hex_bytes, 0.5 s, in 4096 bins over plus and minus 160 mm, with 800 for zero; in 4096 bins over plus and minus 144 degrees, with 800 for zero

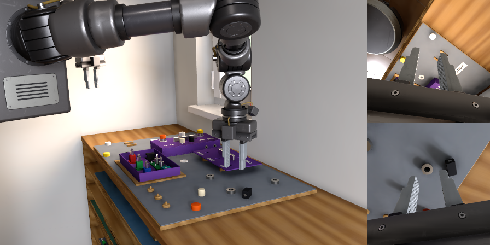R 125 327 987, -1 100 1, 85 1 -52, 34. L -377 156 1547, 0 100 0, 68 0 73, 30. Base. Camera 420, -1 21 98, 100 4 0

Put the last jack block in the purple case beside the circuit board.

7639B285F7FE8007D1B147FC7FF7FE800800800BA8800800800
